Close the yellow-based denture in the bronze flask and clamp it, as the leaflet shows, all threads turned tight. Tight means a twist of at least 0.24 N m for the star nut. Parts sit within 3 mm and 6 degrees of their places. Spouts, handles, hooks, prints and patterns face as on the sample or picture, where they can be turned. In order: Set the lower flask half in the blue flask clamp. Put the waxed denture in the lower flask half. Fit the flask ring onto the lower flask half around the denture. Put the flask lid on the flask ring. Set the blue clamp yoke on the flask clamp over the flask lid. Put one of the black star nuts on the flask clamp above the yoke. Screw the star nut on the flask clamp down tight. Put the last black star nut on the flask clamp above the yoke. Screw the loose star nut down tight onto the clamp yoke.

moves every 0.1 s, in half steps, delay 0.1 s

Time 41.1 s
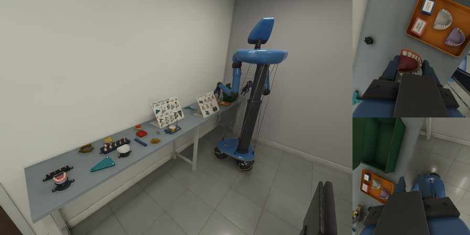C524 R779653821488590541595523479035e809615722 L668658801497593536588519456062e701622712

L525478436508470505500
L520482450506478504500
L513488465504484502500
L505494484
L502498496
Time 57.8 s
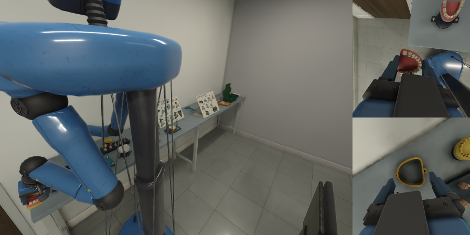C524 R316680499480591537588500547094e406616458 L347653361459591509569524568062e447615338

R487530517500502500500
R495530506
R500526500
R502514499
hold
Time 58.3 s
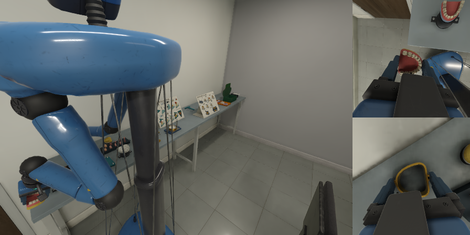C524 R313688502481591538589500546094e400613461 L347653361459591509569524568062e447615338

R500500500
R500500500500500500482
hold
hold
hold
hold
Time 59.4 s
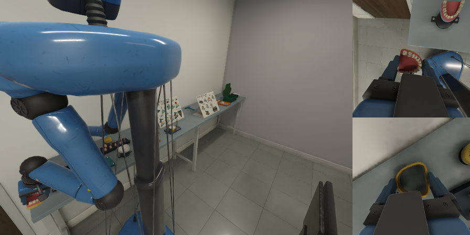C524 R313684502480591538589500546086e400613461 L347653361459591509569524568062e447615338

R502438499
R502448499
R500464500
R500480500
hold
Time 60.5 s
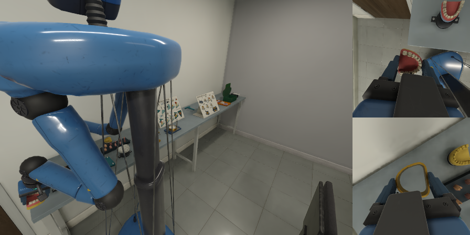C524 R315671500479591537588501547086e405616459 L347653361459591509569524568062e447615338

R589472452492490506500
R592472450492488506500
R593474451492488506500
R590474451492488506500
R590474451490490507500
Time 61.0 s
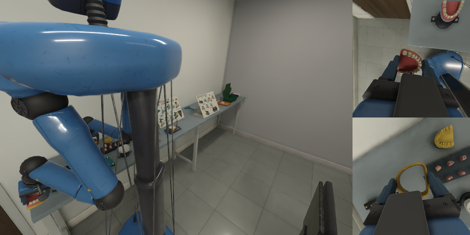C524 R339664488471592527583510555086e433622452 L347653361459591509569524568062e447615338

R592474450490490507500
R593472451492488506500
R589472452492488506500
R583476454492490506500
R565482464494492505500
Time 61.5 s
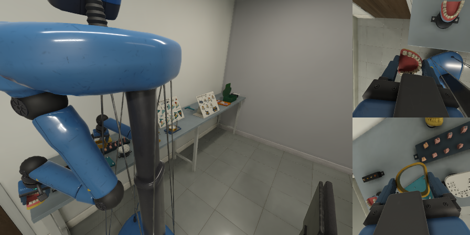C524 R364656475463591516575520563086e461620445 L347653361459591509569524568062e447615338

R545486477495494504500
R522494489
R505498496
hold
hold
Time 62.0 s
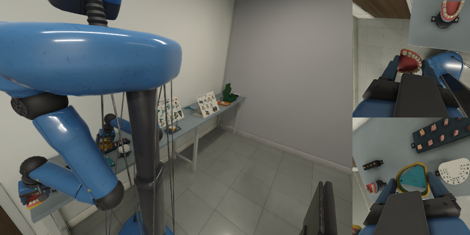C524 R374653469459591511572524565086e474615441 L347653361459591509569524568062e447615338

hold
B496503500
B487507500
B477511500
B469515500
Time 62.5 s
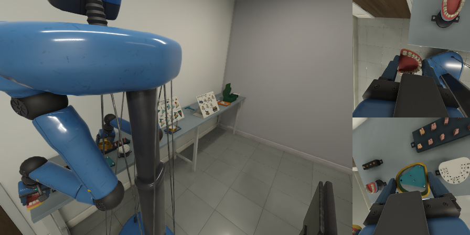C524 R375654468460591511572524565086e475615439 L348654360459591509569524568062e449615337

B463519500
B458522500
B455523500
B454524500
B455523500
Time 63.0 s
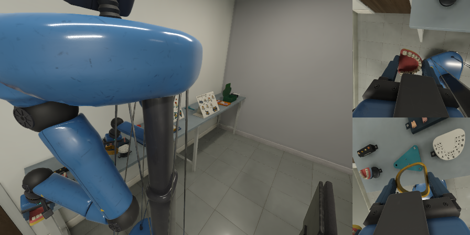C524 R394653452460591511572524565086e493615424 L367653344459591509569524568062e467615321

B458522500
B463519500
B468517500
B475513500
B484508500
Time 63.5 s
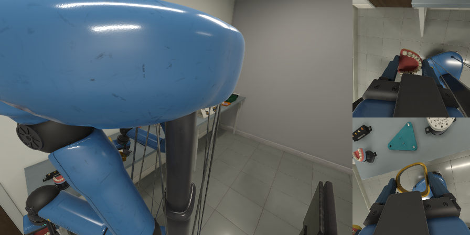C524 R413653435459591512572524565086e512615407 L385653327459591510569524568062e486615305

B493503500
B499499499
B501495498
B500491497
B499488496
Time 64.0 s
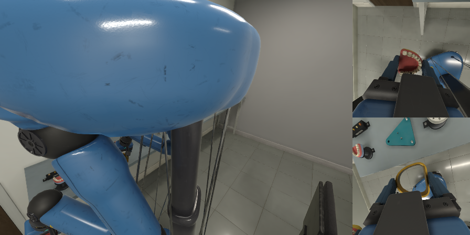C524 R416653433460591512572524565086e516615405 L388653325459591510569524568062e489615302

B498485494
B498481493
B497477492
B498474490
B498471489
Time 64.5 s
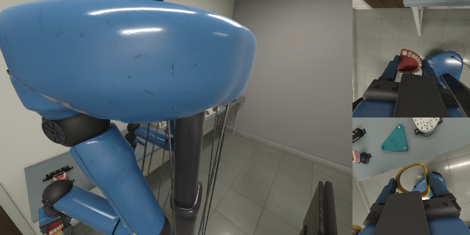C524 R422653443460591513574524563086e520615413 L391653336459591511571524566062e491615311

B498467488
B497464487
B497462486
B497459485
B496456484
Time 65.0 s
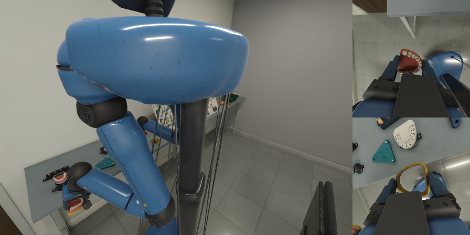C524 R430653461461591514576524560086e529615429 L395654356460591512574524563062e495615328

B496454483
B496453482
B496451481
B496448481
B496447480
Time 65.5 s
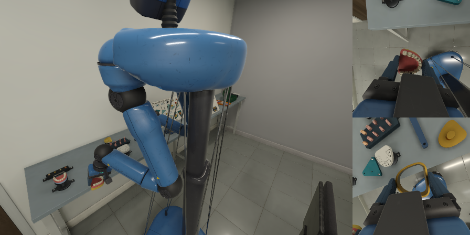C524 R448653492462591517581524554086e542615450 L405653389461591515578524558062e502615352

B495446480
B495445480
B495444480
B495444479
B495444479
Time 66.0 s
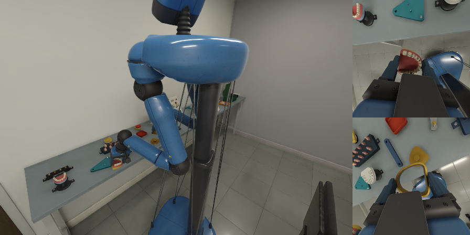C524 R469653523463591520585524548086e560615474 L419653423462591518582524551062e512615379

B496444479
B496444479
B495445479
B495445480
B495446480
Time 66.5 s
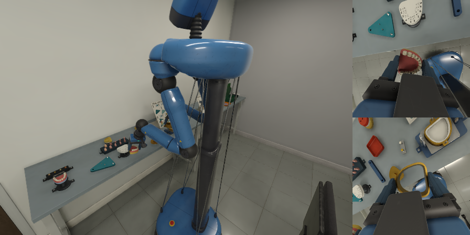C524 R493653553465591523588524541086e580615497 L435653458464591521586524544062e524615406

B496448480
B496450481
B496451482
B496452483
B496455483
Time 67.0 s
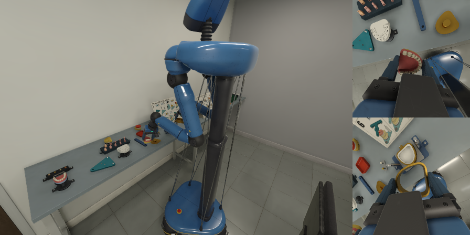C524 R518653579467591525591524534086e600615516 L453653488465591524589524538062e538615430

B497457484
B497460485
B497463486
B497466487
B498468488
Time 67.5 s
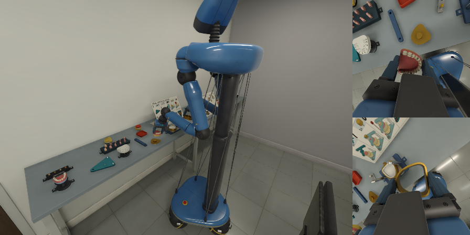C524 R539654599468591527593524529086e617615531 L469653512467591526591524532062e550615449

B498472490
B498475491
B498479492
B499482493
B499486495
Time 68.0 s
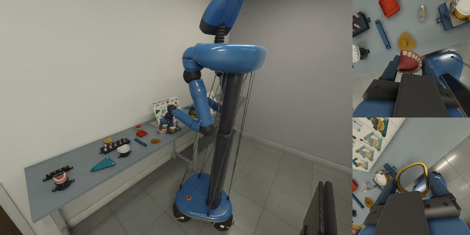C524 R554654611469591528594524525086e629615540 L480653527468591527593524529062e559615461

B499489496
B500493497
B500496499
hold
hold
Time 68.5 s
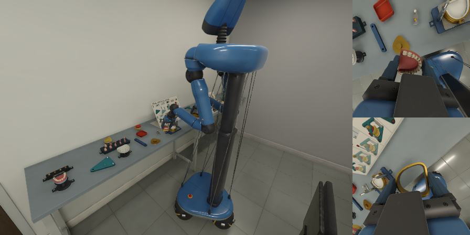C524 R559653615470591529594524524086e633615543 L484653532468591527593524528062e562615465

L506500520499510497500
L510500545497520496500
L513502562496528494500
L514502571495532493500
L516502572495534493500
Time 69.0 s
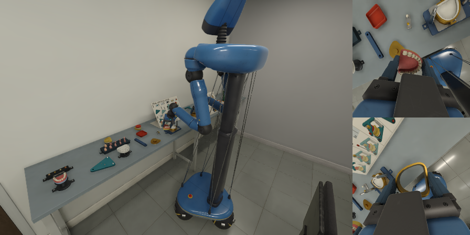C524 R558653614470591529594524524086e633615543 L485654540474592530596522515062e555618468

L516502572495534491500
L517502570495532491500
L518500569495532491500
L515500570496532494500
L515502570496532494500
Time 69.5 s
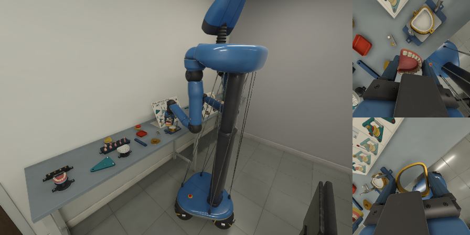C524 R558653614470591529594524524086e633615543 L490655560491595530597515483062e540622481

L515502570495532493500
L515500570495534491500
L515500570495534491500
L514502567495532493500
L515504565496530494500
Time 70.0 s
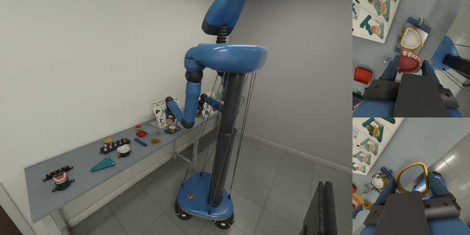C524 R558653615470591529594524524086e633615543 L494656580507596525588506452062e529622499

L513510560496528494500
L510526543498522495500
L508542526499514497500
L503558512
L501568503
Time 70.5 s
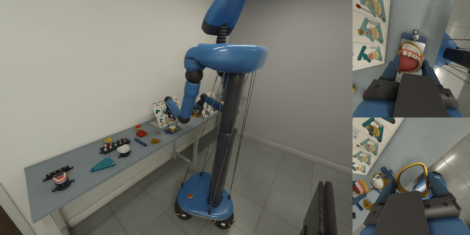C524 R558653615470591529594524524086e633615543 L497662594517597519575500433062e523619512

L499558497
L499542497
L501522498
L501508498500500500500
hold
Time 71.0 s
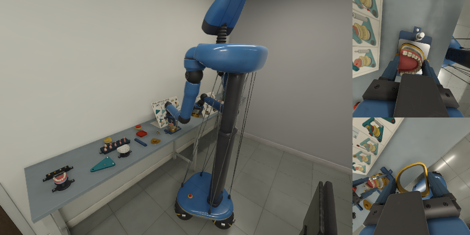C524 R558653614470591529594524524086e633615543 L497676594517597519574500433062e523619511

hold
hold
L500498500
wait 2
L505514498
L509526495
L506522496
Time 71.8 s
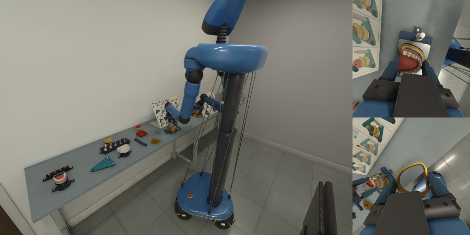C524 R558653615470591529594524524086e633615543 L498677594517597519574500433062e523619511

L501510498
L500508500
L500510500
L500510500
L501512498
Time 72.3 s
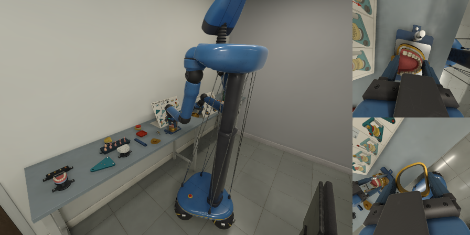C524 R558653614470591529594524524086e633615543 L498681594517597519574500433062e524619511

hold
hold
hold
hold
L500500500503502499490
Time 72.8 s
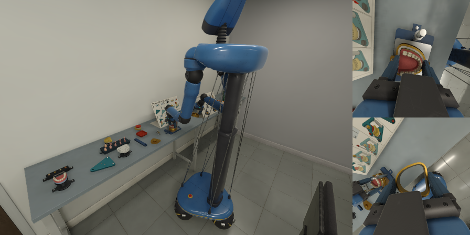C524 R558653615470591529594524524086e633615543 L499683593517597519574500433062e524619511

L500500500501502498510
L500500500500500500505
hold
hold
hold
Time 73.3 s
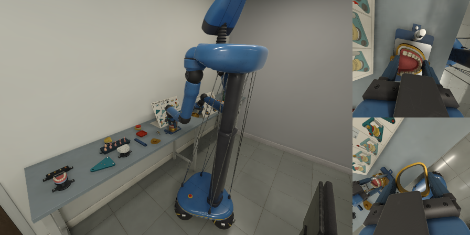C524 R558653615470591529594524524086e633615543 L499683593517597519574500433062e524619511

hold
L500494500
L500472500
L500444500
L500422500
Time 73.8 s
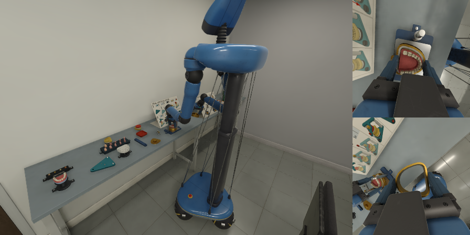C524 R558653615470591529594524524086e633615543 L499680594517597519574500433067e524619511

L500414500
L500428500
L500448500
L500472500
hold
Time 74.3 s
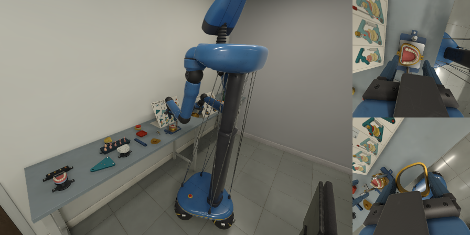C524 R558653614470591529594524524086e633615543 L498661593517597519574500433067e523619512

hold
R491496496500490500500 L498496477499490502500
R479496492503478499500 L493492454500478504500
R471496491504470497500 L489490439501472507500
R468496489504468497500 L486488431503470508500
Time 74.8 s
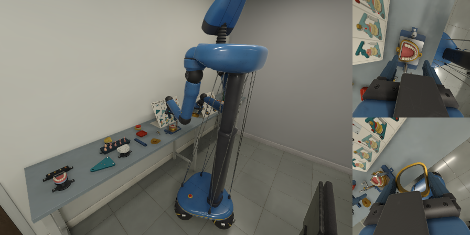C524 R556653614468591527592523531086e633616544 L498659589514597520579501439067e525620508

R468496489503466499500 L484490428503468508500
R468496489503466499500 L485492430503468508500
R467496491504466497500 L484494432505468509500
R467496491504466497500 L484496432505468507500
R468496489503466499500 L484496432505466507500
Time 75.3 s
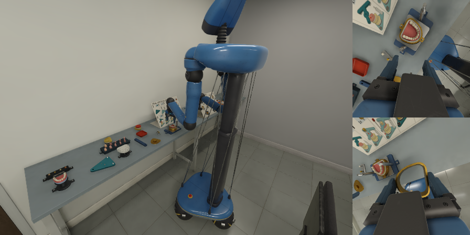C524 R547653611463591519578520560086e629618550 L493656570500597526593510465067e534623490

R469496490503466499500 L484494432507466508500
R469496490504466497500 L482494431507468508500
R468496489504466497500 L482496431505468509500
R468496489504466497500 L482496431505468509500
R469496490503466499500 L484496432507468508500
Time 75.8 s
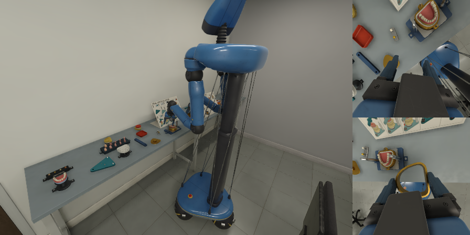C524 R538652608460591508554516582086e622621556 L489655551484594529598518497067e546621474

R469496490503466499500 L483496434507470508500
R469496490504466497500 L485494439505472507500
R469496490504466497500 L488496452504478506500
R469496490504466497500 L491498467503484504500
R469496490503466499500 L496498485
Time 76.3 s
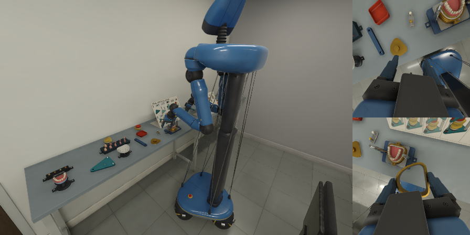C524 R529652605461592498525512596086e615622563 L484654534470591528594523524067e560616465

R469496490501466498500 L500500496
R469496492504466497500 L500500500499500502500
R469496490504466497500
R472496489503466499500
R469498490503466499500
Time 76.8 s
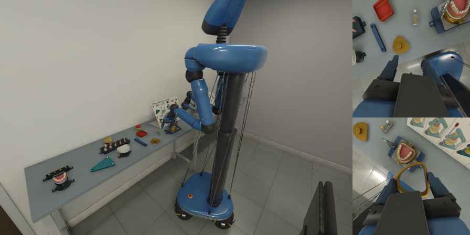C524 R521651603466593488492510599086e605623569 L484654532468591528593524528067e562615465

R469500487502466501500
R465500485503466504500
R463500484502468505500
R462502482502468505500
R461504479501466507500
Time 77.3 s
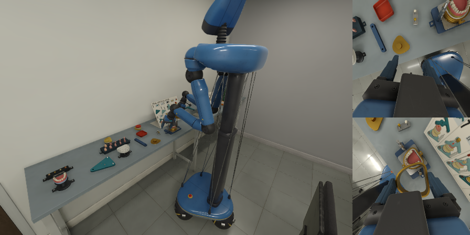C524 R511652599469593480461507592086e596622574 L484654532468591528593524528067e562615465

R459504478503466508500
R460504481503468508500
R462506482500468509500
R468518484501474507500
R477534489502480505500
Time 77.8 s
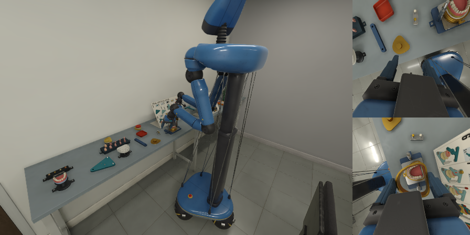C524 R501653594471592472436502577086e588620577 L484654532468591528593524528067e562615465

R487550494500488504500
R495560496499496502500
R501556498
R502542501
R502522501
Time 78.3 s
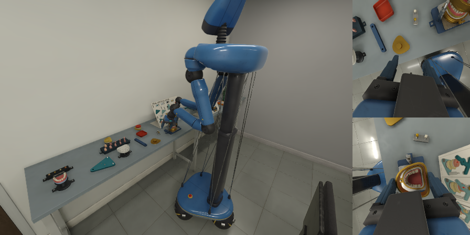C524 R497666591471591469426500567086e586620577 L484654532468591528593524528067e562615465

hold
R500498500
R500498500
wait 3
R502514501500498500500
R502528501
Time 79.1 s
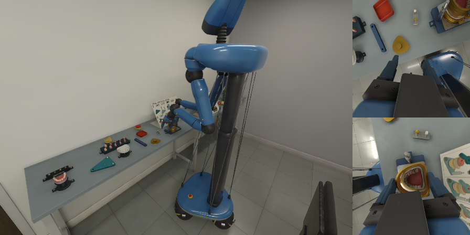C524 R497671592471591469426500568086e587620577 L484654532468591528593524528067e562615465

R500526500
R500520500
R500518500
R501516498
R501508498
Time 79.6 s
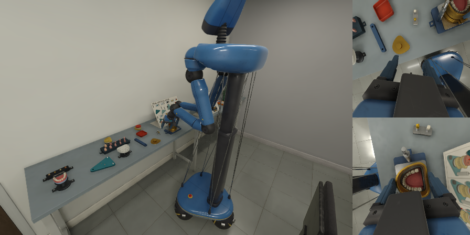C524 R497678592472591469426500567086e586620578 L484654532468591528593524528067e562615465

hold
hold
R500500500
R500500500500500500510
hold
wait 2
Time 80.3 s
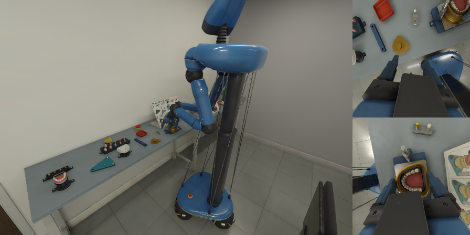C524 R497679592471591469426500567086e586620577 L484654532468591528593524528067e562615465

hold
hold
R500494500
R500474500
R501452498
R501434498
